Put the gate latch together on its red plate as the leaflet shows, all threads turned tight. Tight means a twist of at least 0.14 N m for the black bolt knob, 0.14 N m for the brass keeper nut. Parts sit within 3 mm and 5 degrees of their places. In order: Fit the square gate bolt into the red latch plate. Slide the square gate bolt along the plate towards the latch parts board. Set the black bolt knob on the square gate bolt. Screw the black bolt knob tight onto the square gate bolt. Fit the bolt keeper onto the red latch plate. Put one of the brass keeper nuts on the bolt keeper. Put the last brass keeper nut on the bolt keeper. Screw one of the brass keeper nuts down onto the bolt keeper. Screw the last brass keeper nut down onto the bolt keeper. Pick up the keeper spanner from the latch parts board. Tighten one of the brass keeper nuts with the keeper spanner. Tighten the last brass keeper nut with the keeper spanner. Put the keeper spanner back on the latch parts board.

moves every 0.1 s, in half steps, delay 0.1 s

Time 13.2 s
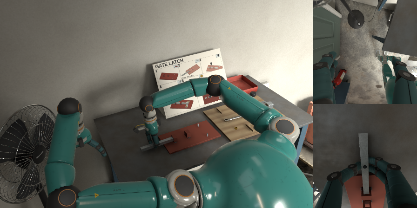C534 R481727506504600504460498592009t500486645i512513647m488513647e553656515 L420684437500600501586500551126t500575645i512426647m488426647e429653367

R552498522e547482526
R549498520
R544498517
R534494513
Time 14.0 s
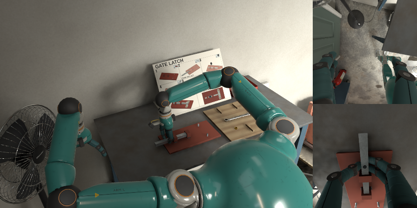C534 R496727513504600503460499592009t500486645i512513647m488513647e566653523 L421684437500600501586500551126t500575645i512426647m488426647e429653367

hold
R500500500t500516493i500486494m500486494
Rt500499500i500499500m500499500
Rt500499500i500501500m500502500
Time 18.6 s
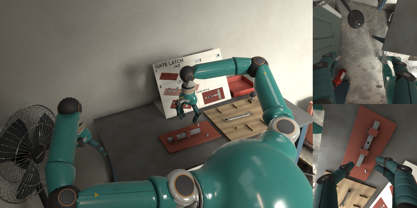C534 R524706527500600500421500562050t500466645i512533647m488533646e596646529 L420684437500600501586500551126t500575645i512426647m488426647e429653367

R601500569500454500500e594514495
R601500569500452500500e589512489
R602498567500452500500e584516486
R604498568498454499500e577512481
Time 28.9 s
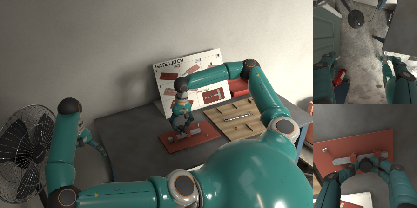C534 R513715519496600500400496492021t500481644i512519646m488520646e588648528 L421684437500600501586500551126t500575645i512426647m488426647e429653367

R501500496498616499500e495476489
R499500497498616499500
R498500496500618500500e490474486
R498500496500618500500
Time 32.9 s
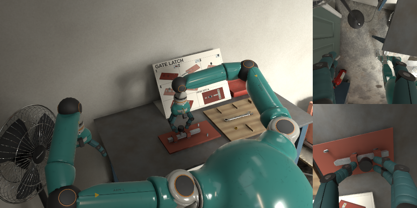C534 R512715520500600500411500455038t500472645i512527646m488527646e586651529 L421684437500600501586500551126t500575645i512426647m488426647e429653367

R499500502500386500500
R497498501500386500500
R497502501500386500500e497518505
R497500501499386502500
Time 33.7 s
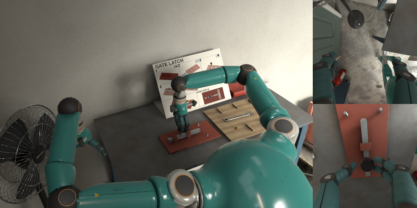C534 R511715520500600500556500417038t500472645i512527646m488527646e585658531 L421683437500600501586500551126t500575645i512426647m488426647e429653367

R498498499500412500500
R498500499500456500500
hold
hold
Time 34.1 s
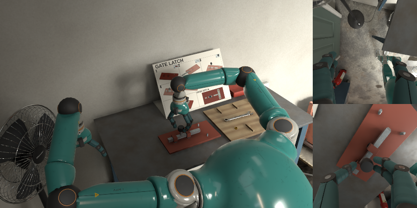C534 R511715520500600500589500455038t500472645i512527646m488527646e585659531 L421684437500600501586500551126t500575645i512426647m488426647e429653367

R501502498t500504500i500496500m500497500
R501504496t500511500i500488500m500489500
Rt500511500
R500500500500508500500t500503499i500498499m500498500
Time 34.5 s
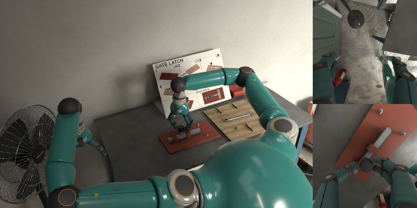C534 R511715519500600500589500455027t500478646i512522647m488522646e585659531 L421684437500600501586500551126t500575645i512426647m488426647e429653367

R501500503500548500500t500511495i500492496m500493497
R501502503500590500500t500523488i500483492m500484493e503490499
R502500501500608500500t500529484i500477490m500477490
R502498501502612501500i500478491e503482495
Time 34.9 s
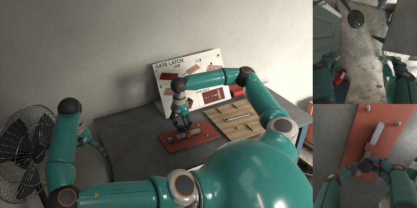C534 R511716520500600500561500421022t500481644i512520645m488520646e586658531 L421683437500600501586500551126t500575645i512426647m488426647e429652367

R502498501501614498500t500529485i500476491m500476490
R502498501501614498500e503482495
R502498501501614498500m500475490
R503498499503614499500i500476490e502480494
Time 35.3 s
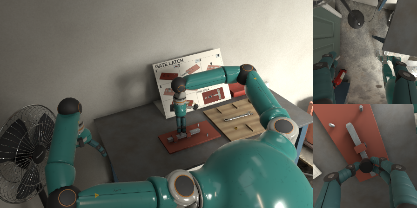C534 R512716520500600500492500400021t500482644i512520646m488520646e586655530 L420684437500600501586500551126t500575645i512426647m488426647e429653367

R503498499503614499500
R501498498500616500500e500478493
R501498498500614500500
R501498498501614498500
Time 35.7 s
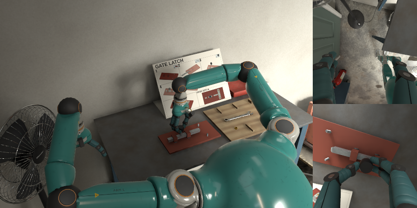C534 R512716519499600500414499449021t500482644i512520646m488520646e586650529 L421683437500600501586500551126t500575645i512426647m488426647e429653367

R501500498501614498500e498480492
R499500497501612498500
R499498497501614498500
R499498497501614498500e495478489
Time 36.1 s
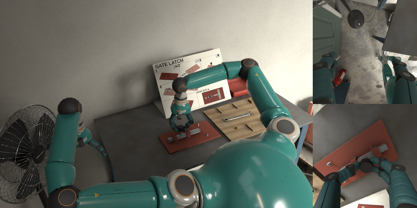C534 R512716519499600500402499520021t500482644i512520645m488520646e586647527 L421684437500600501586500551126t500575645i512426647m488426647e429653367

R499498497501616498500
R498498496501614498500e492476487
R497498498500614500500
R497498498500614500500e494476487
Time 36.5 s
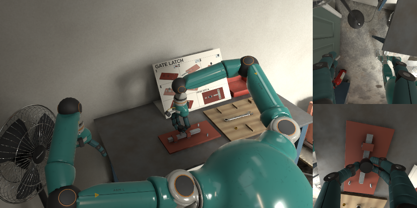C534 R512716519500600501460499591021t500482644i512520645m488520646e585642525 L421683437500600501586500551126t500575645i512426647m488426647e429653367

R498500499499614497500
R498500499501614498500e489474483
R498500499500612500500
R498498499500606500500
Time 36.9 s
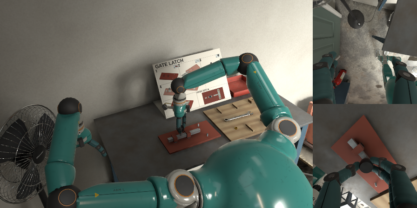C534 R511716519500600501542499591021t500482644i512520645m488520646e583637522 L420684437500600501586500551126t500575645i512426647m488426647e429653367

R500498500500566500500e493484488
R500500500500526500500
hold
hold
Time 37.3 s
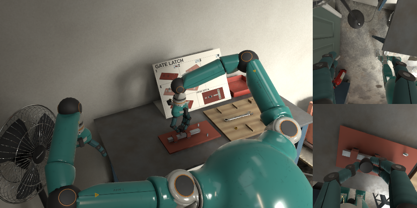C534 R511716519500600501574500567021t500482644i512520645m488520646e582635520 L420684437500600501586500551126t500575645i512426647m488426647e429653367

Rt500522490i500482494m500481493
Rt500508497i500494498m500493498
Rt500499500i500501500m500501500
Rt500498500i500502500m500502500
Rt500497500i500503500m500503500
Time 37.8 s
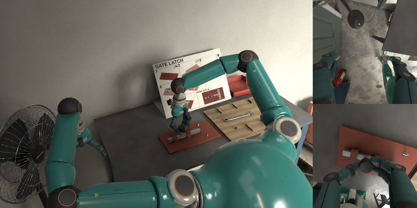C534 R511716519500600500574500567024t500480644i512521646m488521646e582635520 L420684437500600501586500551126t500575645i512426647m488426647e429653367

Rt500497500i500504500m500504500
hold
Rm500502500
Rt500497500m500501500
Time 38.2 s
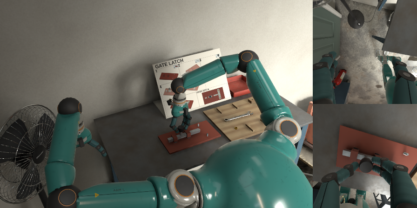C534 R511716519500600500574500567032t500476645i512525646m488525646e582635520 L421684437500600501586500551126t500575645i512426647m488426647e429653367

Rt500497501i500501501m500501501
R500498500500492500500t500496501i500502501
R500498500500452500500
R502500501500410500500m500501500
R503502502499392502500e509522515
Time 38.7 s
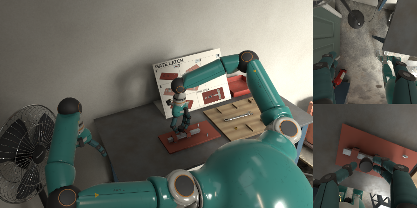C534 R511715519500600500556500583037t500473645i512527647m488526647e583637522 L421684437500600501586500551126t500575645i512426647m488426647e429653367

R503500499499388502500
R503498499500386500500
R503502499500386500500e506524513
R502500501499388502500
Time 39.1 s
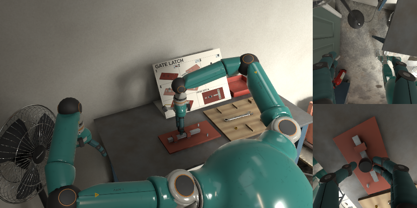C534 R512715519500600500486500599037t500472645i512527647m488527647e585641524 L421684437500600501586500551126t500575645i512426647m488426647e429653367

R502500501499386502500e508518510
R502500501500386500500
R502500501500388500500
R501500503498388499500e500518507
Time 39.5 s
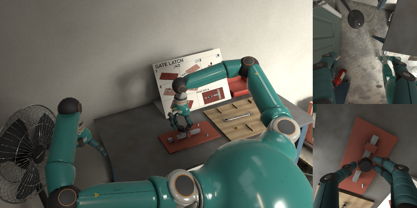C534 R512715519499600500417499555037t500472645i512527647m488527647e586645527 L421684437500600501586500551126t500575645i512426647m488426647e429653367

R501500506500386500500
R499500502499386502500
R501500503499386502500e503516507
R499500502500386500500
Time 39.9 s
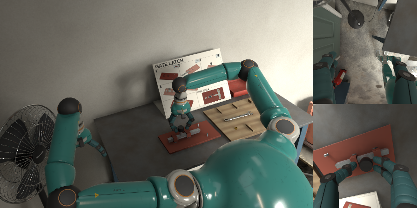C534 R512716519500600500403500475037t500472645i512527647m488527647e586650529 L421684437500600501586500551126t500575645i512426647m488426647e429653367

R499500502500386500500
R497500501500388500500e495514504
R498500503500386500500
R497500501499386502500
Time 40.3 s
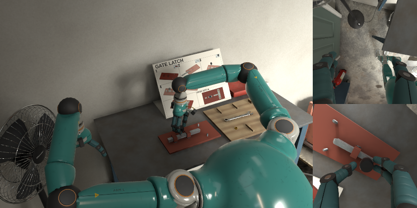C534 R512715520500600500464500407037t500472645i512527647m488527647e586654530 L421683437500600501586500551126t500575645i512426647m488426647e429653367

R497500501499386502500e498512503
R497500501500388500500
R497500498500386500500
R499502497500386500500e499518504
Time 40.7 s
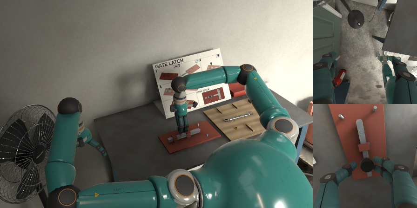C534 R511715520500600500536500407037t500472645i512527647m488527647e586656530 L421683437500600501586500551126t500575645i512426647m488426647e429652367

R498498499499394502500
R498500499500432500500
R500500500500474500500
R500500500
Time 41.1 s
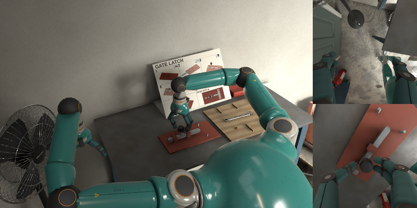C534 R511715520500600500589500454037t500472645i512527647m488527647e585660531 L421683437500600501586500551126t500575645i512426647m488426647e429653367

hold
Rt500504500i500496500m500496500
R498500499t500512500i500488500m500488500
Rt500508498i500493499m500493499
Rt500502500i500497500m500499500
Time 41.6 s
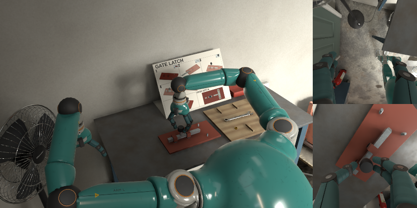C534 R511715520500600500589500455026t500479646i512521647m488522647e585660531 L421684437500600501586500551126t500575645i512426647m488426647e429653367

R500500500500508500500t500505498i500495498m500495498
R500500500500548500500t500518493i500485495m500485495e500490500
R502500501500590500500t500529487i500477491m500476491
R502500501501610498500t500523490i500481493m500480493e502480494
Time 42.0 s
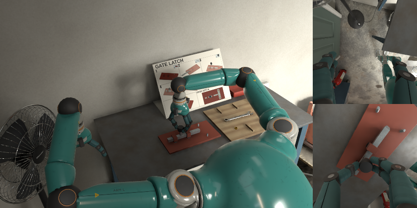C534 R511715520500600500576500435022t500481645i512519646m488520646e586658531 L421683437500600501586500551126t500575645i512426647m488426647e429652367

R502500501501614498500
R502500501501614498500t500522490i500481493
R502500501500612500500t500523489m500480492e505484496
R502500501500614500500t500524489i500480492m500479492
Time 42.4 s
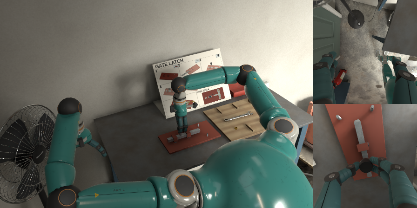C534 R512716520500600500502500400021t500482645i512519646m488520646e586655530 L421684437500600501586500551126t500575645i512426647m488426647e429653367

R502500501501614498500t500526487i500479491m500478491
R503500499501616498500i500478491m500477491e502480494
R503500499501614498500t500528485i500477490m500476490
R503500499501614498500t500529484i500476489m500474489
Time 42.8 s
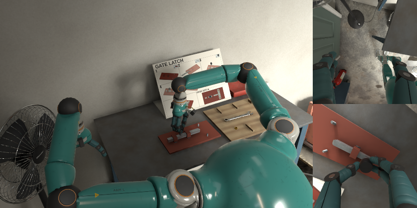C534 R512716520500600500426500432020t500482645i512519646m488520646e586651529 L420683437500600501586500551126t500575645i512426647m488426647e429652367

R501500498500612500500t500530484i500475489e500480493
R501500498500614500500
R499500497501614498500
R499500497501614498500e495478489
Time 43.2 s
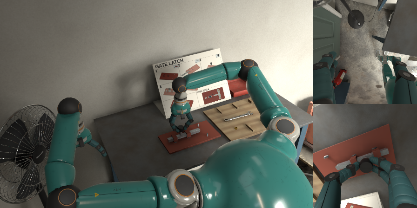C534 R512716519500600500401500510020t500482644i512519646m488520646e586648528 L421684437500600501586500551126t500575645i512426647m488426647e429652367

R498500499501614498500
R498500499501614498500
R498500499501614498500e493478488
R498500499501614498500
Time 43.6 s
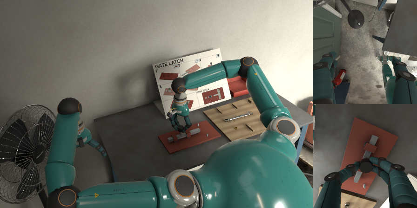C534 R512716519500600500433500574020t500482644i512519646m488520646e585644526 L420684437500600501586500551126t500575645i512426647m488426647e429653367

R498500499501612498500
R498500499500612500500e494476487
R498500499500614500500
R497500501501614498500
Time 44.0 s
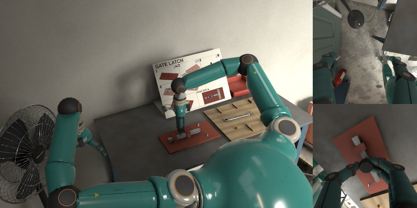C534 R511716519500600500522500598020t500482644i512519646m488520646e583638523 L421683437500600501586500551126t500575645i512426647m488426647e429653367

R497500501501606498500e489478483
R498500499500568500500
R498498499500524500500
R500498500500504500500
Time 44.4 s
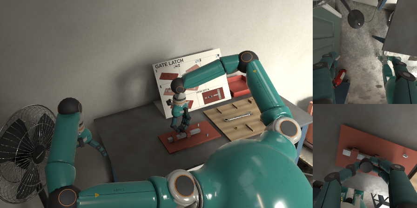C534 R511716519500600500574500567020t500482644i512519646m488520646e582635520 L421684437500600501586500551126t500575645i512426647m488426647e429653367

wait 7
Rt500516493i500487495m500486495
Rt500500501i500499500m500499500
Rt500499500i500501500m500501500
Rt500498500i500503500m500503500
Rt500497499i500503500m500503500
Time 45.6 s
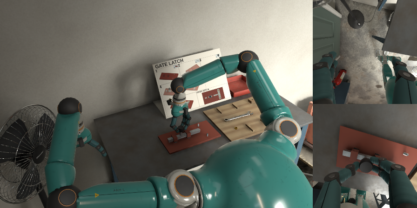C534 R511716519500600500574500567024t500480645i512520647m488522647e582635520 L421684437500600501586500551126t500575645i512426647m488426647e429653367

Rt500494500i500506500m500505500
Rt500493500i500506500m500505500
Rm500503500
Ri500502500
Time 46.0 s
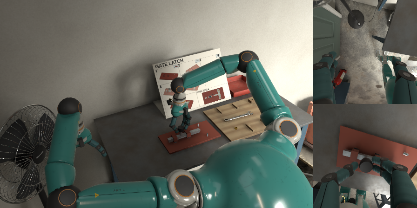C534 R511716519500600500574500567035t500474645i512526646m488527647e582635520 L421684437500600501586500551126t500575645i512426647m488426647e429653367

hold
R500500500500474500500
R501500498500430500500
R503500499499398502500e507520514
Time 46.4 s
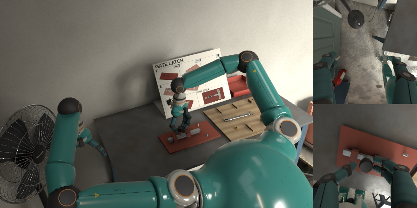C534 R511715519500600500564500577038t500472645i512527646m488527647e583637522 L421684437500600501586500551126t500575645i512426647m488426647e429653367

R503500499499388502500
R503500499500388500500
R503500499500386500500e507520512
R503498502499388502500
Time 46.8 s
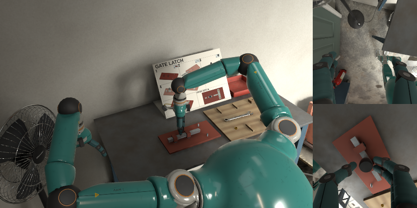C534 R512716518500600500487500599038t500472645i512527646m488527647e584641524 L421684437500600501586500551126t500575645i512426647m488426647e429653367

R503500502499386502500
R502500501499386502500e505520511
R501500503500388500500
R501500503500386500500
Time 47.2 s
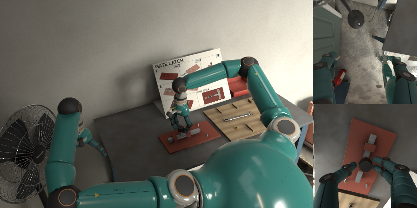C534 R512715519500600500417500555038t500472645i512527646m488527647e586646527 L421683437500600501586500551126t500575645i512426647m488426647e429653367

R501502503500386500500e500518507
R501500503499386502500
R501498503499388502500
R499500502500386500500e498518506
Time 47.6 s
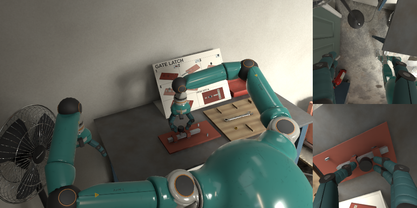C534 R512715519499600500403500475038t500472645i512527646m488527647e587651529 L421684437500600501586500551126t500575645i512426647m488426647e429653367

R499500502500386500500
R496500502500386500500e499514504
R498500503500386500500
R497500501499386502500e498512503
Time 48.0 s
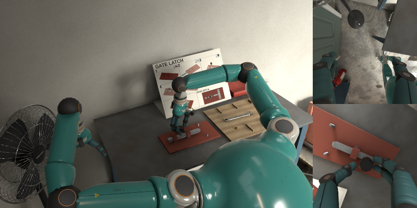C534 R512715520500600500455500411038t500472645i512527646m488527647e586654530 L421684437500600501586500551126t500575645i512426647m488426647e429653367

R497500501497386501500
R498500499500386500500
R498500499500388500500e496510502
R498500499500386500500
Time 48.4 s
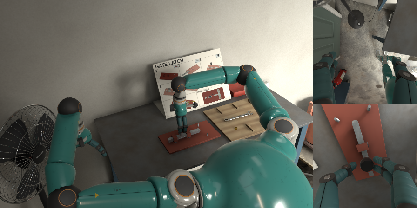C534 R511715520500600500537500407038t500472645i512527646m488527647e586657531 L421684437500600501586500551126t500575645i512426647m488426647e429653367

R497498498499386502500
R499502497499412502500
R500500500500458500500
R500500500500488500500
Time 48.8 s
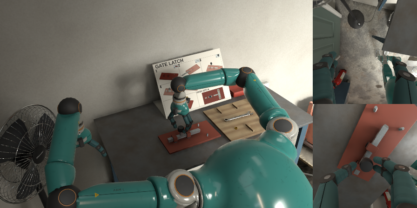C534 R511715520500600500588500453038t500472645i512527646m488527647e585660531 L421684437500600501586500551126t500575645i512426647m488426647e429653367

hold
hold
R500504500t500507501i500492500m500491500
R500506500t500511501i500488500m500488500e498494499
